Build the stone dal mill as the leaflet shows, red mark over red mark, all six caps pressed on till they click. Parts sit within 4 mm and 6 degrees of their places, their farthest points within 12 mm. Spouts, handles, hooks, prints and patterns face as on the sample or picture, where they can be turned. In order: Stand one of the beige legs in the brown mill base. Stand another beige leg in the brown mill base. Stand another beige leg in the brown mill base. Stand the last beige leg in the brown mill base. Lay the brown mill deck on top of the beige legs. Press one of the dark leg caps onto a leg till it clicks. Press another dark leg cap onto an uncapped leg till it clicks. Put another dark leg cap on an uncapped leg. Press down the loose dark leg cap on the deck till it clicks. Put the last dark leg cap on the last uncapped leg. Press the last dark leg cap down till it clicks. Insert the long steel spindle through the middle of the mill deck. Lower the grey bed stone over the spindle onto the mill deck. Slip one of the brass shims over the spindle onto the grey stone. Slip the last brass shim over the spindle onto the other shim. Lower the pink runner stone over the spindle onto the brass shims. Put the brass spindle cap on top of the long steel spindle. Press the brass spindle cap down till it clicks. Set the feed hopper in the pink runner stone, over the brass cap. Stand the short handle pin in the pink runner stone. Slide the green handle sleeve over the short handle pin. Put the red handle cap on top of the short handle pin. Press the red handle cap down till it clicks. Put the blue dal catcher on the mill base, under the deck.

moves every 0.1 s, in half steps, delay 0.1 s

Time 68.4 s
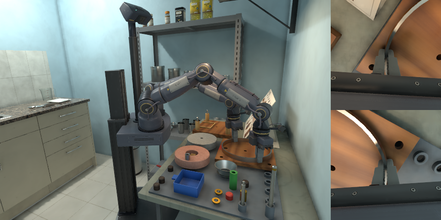C514 R602614444500600500510500401004e549516488 L596613501510599501510500401004e539530555

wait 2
R497492502 L499492503
R497482502 L500482504
R497466502 L500466504
R495450503e493480507 L498450504
R492436503e487472509 L494436506
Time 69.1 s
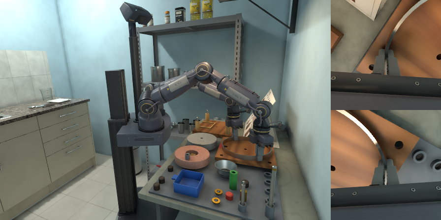C514 R602610444500600500510500400004e548514488 L596610501510599501510500400004e539528556

R486430504e481464507 L490430506
R475426509e473454510 L480426510
R463428512e466446514 L469428515
R446432520500498500500e458438520 L453432523
R435434528e448432523 L443436529499498498500
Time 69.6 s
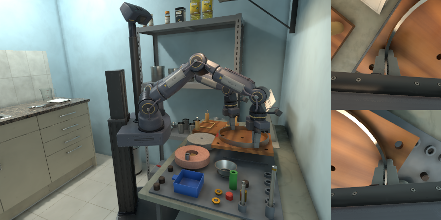C514 R597595446500600500510500400004e542504491 L590594503510599501510500400004e535516559

R429440538e443430527 L439440541
R432446550500500500500e440436529 L441444552500498500500
R441454559e441444530 L449450561500498500500
R446458568e441450533 L455458571500500500500
R457466577502498499500e446458534 L465464579
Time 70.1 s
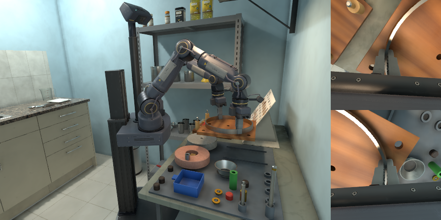C514 R581582457500600500508500400004e527487499 L576582514510599500508499400004e526495570

R466474584503500501500 L477472586
R476482589 L487480591502498499500
R485486592500500500500 L495486593502500499500
R494492594 L502490596
R500494593 L508494594500498500500
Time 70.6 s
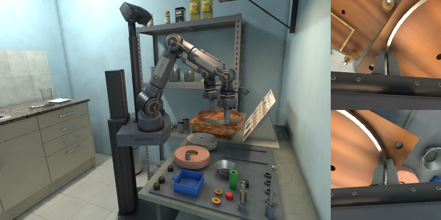C514 R575577479500600499505499400004e515478509 L571577536511599500505500400004e519483587

R504500592501498502500e495500544 L514498593500498500500
R509502592501500502500e500504548 L517500594
R513502591e504508547 L521500593502498499500
R516502592502498499500e504510547 L524502594
R519502592502498499500 L527502594502498499500
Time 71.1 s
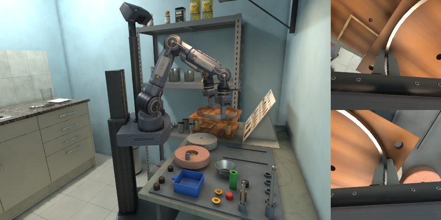C514 R577578502500600500504500400004e513478520 L575578559510599500503500400004e518479602

R520502591 L528502592
R522502590500500500500 L530500592502498499500
R524500589 L529500590
R523498588 L529496590502498499500
R522496586502498499500 L530494588502500499500
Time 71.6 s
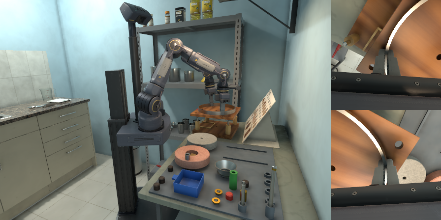C514 R583580524500600499502499400004e515482532 L581580582510599500502500400004e518478613

R519500578 L528498582
R517506567502498499500e512524537 L525504569
R511516547 L517516549
R508526531 L513524535
R502524515 L506522517
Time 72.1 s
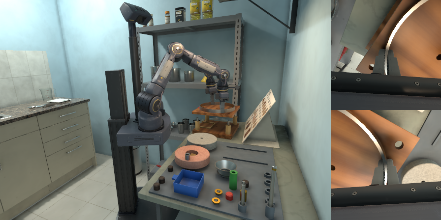C514 R588582541500600500501500400005e517487542 L587582598510599500500499400005e519480621

R499516506 L504514507
R498506501 L501506502
L501500502
hold
hold
R499502498502498499500 L503500501502498499500
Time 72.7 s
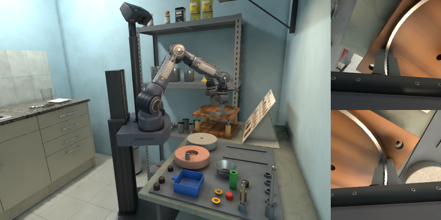C514 R588586542500600500501500400005e519489543 L587586600510599500501500400005e521481621

R499508498 L504506500
R499512498 L503508501501498497500
R499512498502498499500 L503508501
R497512499 L502508499
R496512498 L502510499502496499500
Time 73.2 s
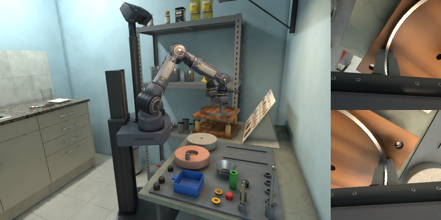C514 R588588542501600500500500400004e520490544 L588588599511599500499500400004e522482620

R497516499 L501514502
R497520499 L501518502
R497522499 L501520502
R497522499 L503520501
R497518499 L503516501
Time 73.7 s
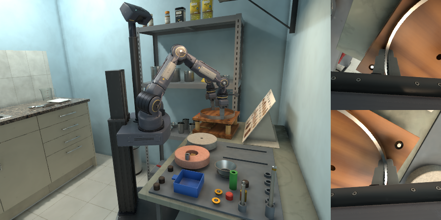C514 R588593542501600500500500400004e521492544 L588593599511599500499500400004e525484619

R497512499 L501510502
R498504501 L501502502
hold
hold
R498500501502496499517 L503498501501496497517
hold
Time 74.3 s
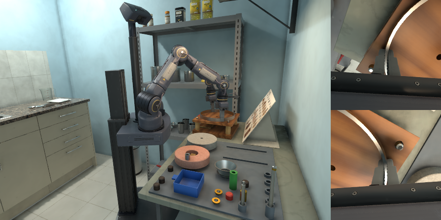C514 R588596542501600500500500400004e523493544 L588596599510599500499500400004e527485619

hold
R500500500
hold
L497498499
R499494498500500500500 L497496499
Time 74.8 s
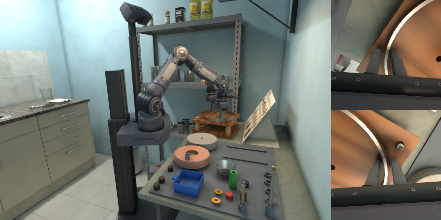C514 R588596542501600501501501400021e523493544 L588596599511599500501500400021e527485619

R497484499 L497492499
R498464497 L497482499
R497444492 L497472499
R496436474e478474483 L497462499
R493446448501502497500e479474475 L492454503
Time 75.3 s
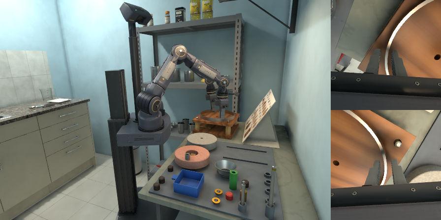C514 R588590542501600501501501400021e520490542 L588593600511599500501500400021e525484619

R489464419500504496522 L484450508
R488482399501504494500 L473450517501500502500
R486496388500504496500 L460458526
R486504385498506494500 L448470533499498503500
R486508388498506494500 L439480539499498503500
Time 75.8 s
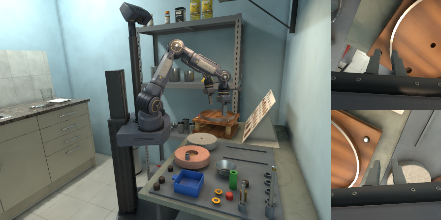C514 R586582521505600501499501400021e517483532 L583582603511599501501501400021e515479623

R486510388500504493500e507492448 L437484543500498504500
R487512390500504493500 L438486540500500504500
R486516388498504494500 L438486540500500504500
R486516388498504494500 L436486541
R487518390498504494500 L437486543499498503500
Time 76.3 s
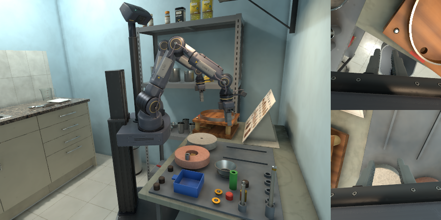C514 R583585492510599500494501400043e518481517 L568577613508600500502500400021e501475631

R488518392498504494500 L439486541500498504500
R488518392498504494500e518512443 L439486541500498504500
R487520390497504492500e517514442 L438486540500498504500
R487522390497506492500e517518437 L436486541
R487520390498506494500e515522434 L436486541500498504500
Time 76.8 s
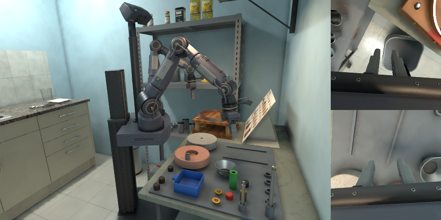C514 R580591464516599499491500400043e522483501 L552574624505600500504500400021e484473636

R487520387500504493500e515526434 L437486543
R487520387500504493500 L437486543500498504500
R488520392498504494500 L439486541
R486518393498504494500 L444488538499500503500
R485518391497504492500 L447492536499500503500
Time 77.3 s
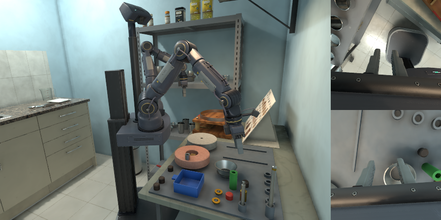C514 R577596435521598498487501401043e526490484 L536571634502600500505500400021e466475640

R488520399497504492500 L454500529
R491526418498504494500 L465508523499498503500
R492530446 L478512514
R496526472499502498500 L489512509501500502500
R498518489 L495508503
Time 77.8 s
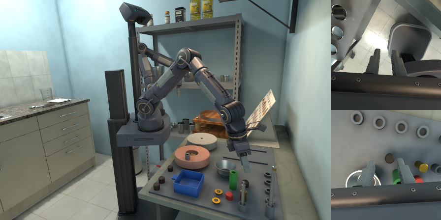C514 R574603412525597497484501401043e527499469 L526571641501600499506499400021e456477639

L497504502
hold
hold
hold
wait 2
R498498504 L500500500
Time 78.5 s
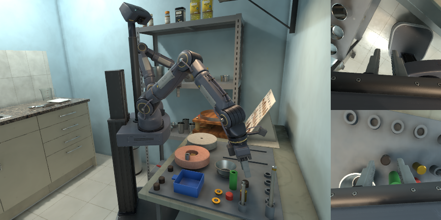C514 R574605411526597496484500401043e528501467 L526572641500600500505500400021e457477639

hold
hold
hold
R498506501
R498516501
R498532501e516520495
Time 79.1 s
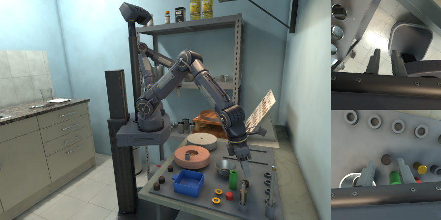C514 R574606411526597496484500401043e528501467 L526573641500600500505500400021e457477639

R500542500
R500544500
R500536500
R498528501
R498518501
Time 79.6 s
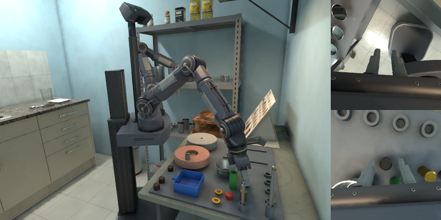C514 R575616411525597496484500401043e532507465 L526573641500600500505500400021e457477639

R498508501
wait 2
R498498501500500500460
R498498501500500500460
R498498501500500500460
hold
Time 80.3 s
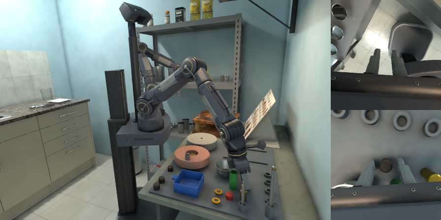C514 R575619411525597496484500401043e532508464 L526573641500600500505500400021e457477639

R498498501500500500462
hold
R498496501
R498488501
R499476506
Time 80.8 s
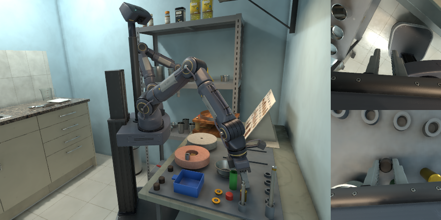C514 R575618411525597496484500401025e532508464 L526573641500600500505500400021e457477639

R505456516
R513442532
R526446559
R538460585500498500500
R545468600e509468570
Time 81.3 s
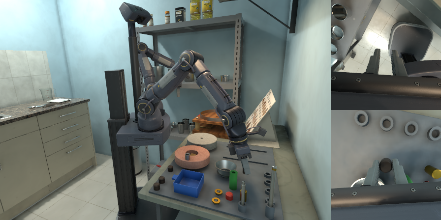C514 R579607420526597496484500401025e530501471 L526573641500600500505500400021e457477639

R541474602500498500500
R539476606500498500500
R537474607
R536474605500498500500 L497500499
R536474608
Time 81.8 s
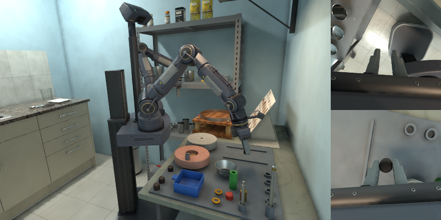C514 R590601447526597496485500401025e532493488 L526573641500600500505500400021e457477639

R532474605500498500500e501484575
R531474608500498500500
R528474608
R527474609500498500500
R526474611
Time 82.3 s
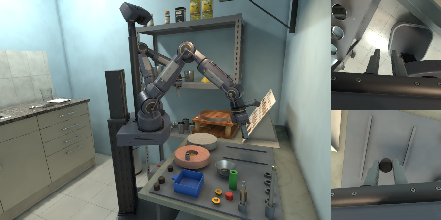C514 R598594475526597496487499401025e531489507 L526573641500600500505500400021e457476639

R525474610502498499500
R525474610e490504570
R525474605501498502500e491508572
R524476608500496500500e489512569
R523478611
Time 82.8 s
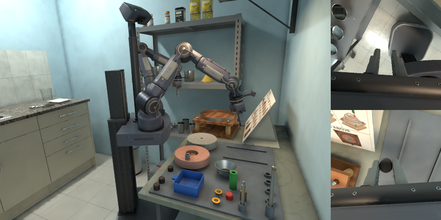C514 R605588503525597497488500401025e528489525 L526573641500600500505500400021e457476639

R521480608
R523478611
R523480611500498500500
R523480611
R521482608502498499500e500530552
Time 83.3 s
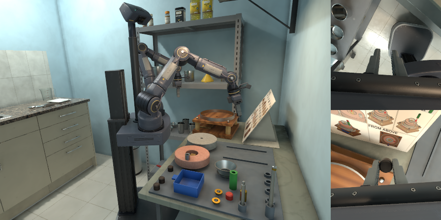C514 R611583532526597497490499401025e525493541 L526573642500600500505500400021e457477639

R523484611502498499500
R524488608
R525490610500498500500
R526490607
R525494603502498499500
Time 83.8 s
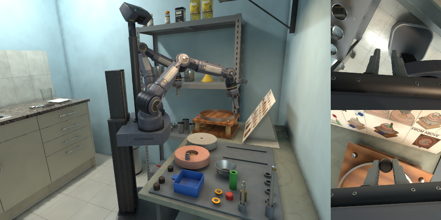C514 R618579561526597497491499400025e527502553 L526573642500600500505500400021e457477639

R522502586
R518510569502498499500
R511516543
R504518521
R500512504
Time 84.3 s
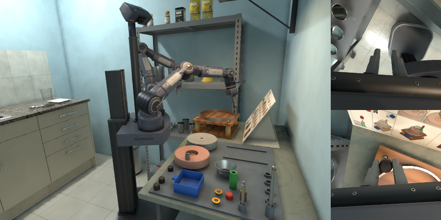C514 R623582580526597498492500400025e533515558 L526573642500600500505500400021e457477639

hold
hold
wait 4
R497498495
hold
hold
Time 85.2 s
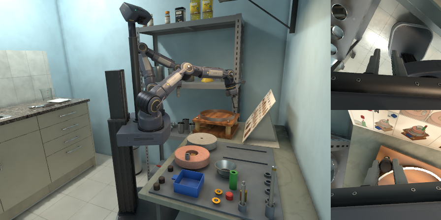C514 R623583580526597498493500400025e533516558 L526573642500600500505500400021e457477639

hold
R499506498
R502516499
R502528499e507520507
R502532499501500502500e506522506
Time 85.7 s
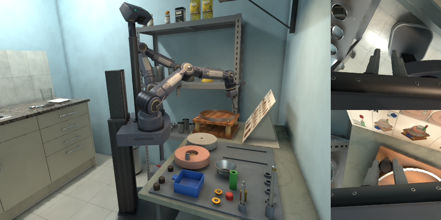C514 R623585580526597498493500400025e533517558 L526573642500600500505500400021e457477639

R499528498
R499520498
R499514498
R499512498
R498514497
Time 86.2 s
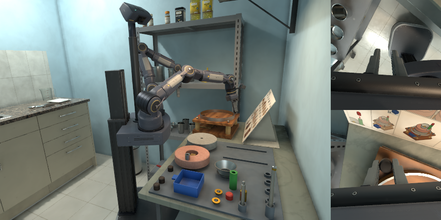C514 R624592580525597498493500400025e535520559 L526573642500600500505500400021e457477639

R496516498
R497516499
R497516499
R498516497
R498520497
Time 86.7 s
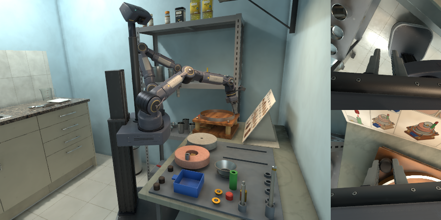C514 R624595580526597498493500400025e535522560 L526573642500600500505500400021e457477639

R498522497
hold
hold
R499508498
R499502498
R499498498
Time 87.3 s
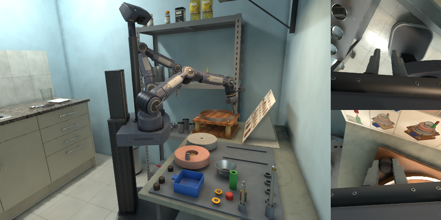C514 R624596580526597498493500400025e535522560 L526573642500600500505500400021e457477639

R499492498
hold
hold
hold
R497492499502500499510
R497492499502500499508
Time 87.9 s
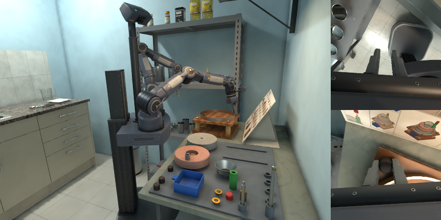C514 R624596580525597498493500400025e535522560 L526573642500600500505500400021e457477639

hold
hold
R498498497
R498492497
R497478495
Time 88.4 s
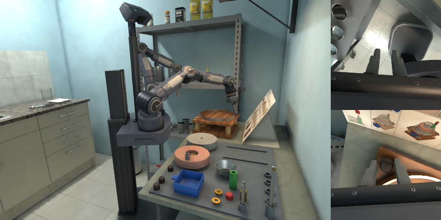C514 R624595580526597499493501400033e535521560 L526573642500600500505500400021e457477639

R493454493
R486436485
R467438467499502503500
R447454443499502503511e453432497
R433470424500504504500e441424493
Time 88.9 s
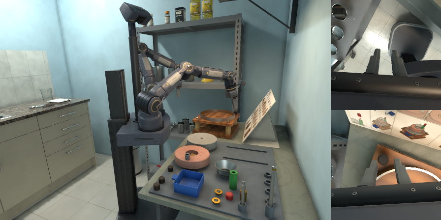C514 R621584577525597499492501400033e531513558 L526573642500600500505500400021e457477639

R423484416500504504500
R422492415499504506500
R420494411499504506500
R421492413500504504500
R420492411500504504500
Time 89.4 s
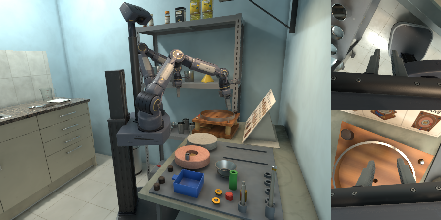C514 R603580556521598498489500401044e517494553 L526573642500600500505500400021e457477639

R421494413500504507500e456454464
R420496411500504507500e457458463
R421498413499504506500
R420498411499506506500
R421498413500506504500
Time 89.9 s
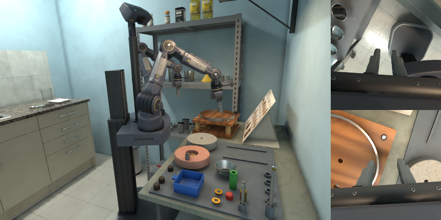C514 R582578534517598498486500401044e505481543 L526573642500600500505500400021e457477639

R422500412500504504500
R421502413500504504500
R420504411500504507500e465476449
R421506413500504507500e467480452
R422510415500504504500e468482449
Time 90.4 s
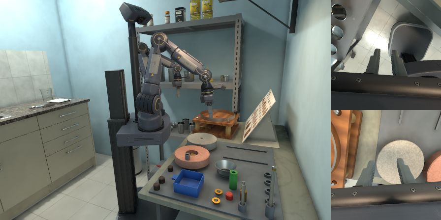C514 R562579512513599498482501402044e494473528 L526573641500600500505500400021e457477639

R423512414500504504500e468486447
R423512414499504506500e470488446
R422516412499504506500e474492448
R425518415500504504500
R422522415500506504500
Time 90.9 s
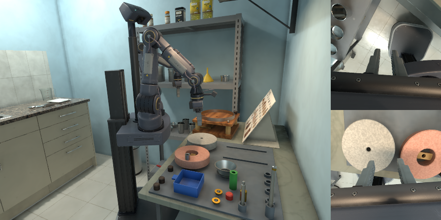C514 R543582490509600499479500402044e486469513 L526573641500600500505500400021e457476639

R425524415499504506500
R426526417499504506500
R426530414499504506500
R427534416500504504500
R427536416500504504500
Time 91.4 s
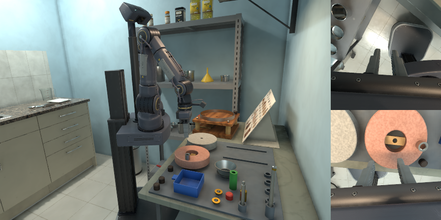C514 R523589469505600500475501403044e483469499 L526573641500600500505500400021e457477639

R427538416498506504500
R431540421498504504500
R443542432498504504500e421540394
R455542444e430544409
R473536465499502503500e459536436
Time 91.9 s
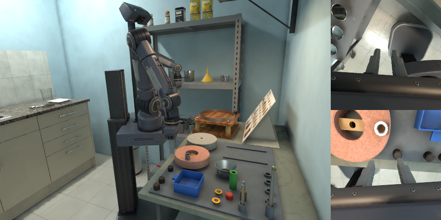C514 R505600449501600501472501404044e471475474 L526573641500600500505500400021e457476639

R488526481e481526460
R497514492e494512480
R499504498e498504494
Re500498500
hold
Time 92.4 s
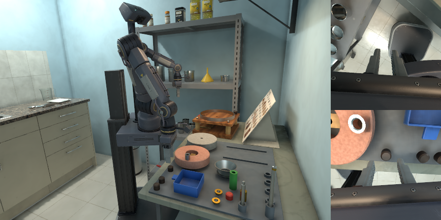C514 R502606444500600501471501404044e465481464 L526573641500600500505500400021e457477639

hold
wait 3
R501500502
hold
hold
hold
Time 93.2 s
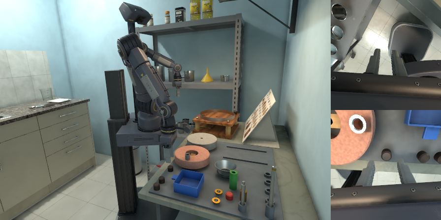C514 R502606445500600500471500404044e465481464 L526573641500600500505500400021e457476639

R500508500
R500518500
R502532499
R502542499498500501500e492538450
R502544499e487542449
R500540500e485542455
